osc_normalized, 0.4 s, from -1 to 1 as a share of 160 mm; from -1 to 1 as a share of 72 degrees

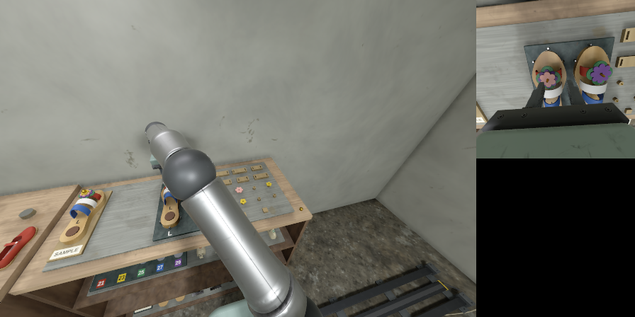R 595 294 126, 0 0 -100, 1 -100 0, 44. Base. Camera 17 130 624, 77 -19 -60, -24 -97 0

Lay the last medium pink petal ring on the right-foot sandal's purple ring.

[-0.105, -0.518, 0.015, 0.001, -0.002, 0.074, 0.15, 0.000, 0.000, 0.000]
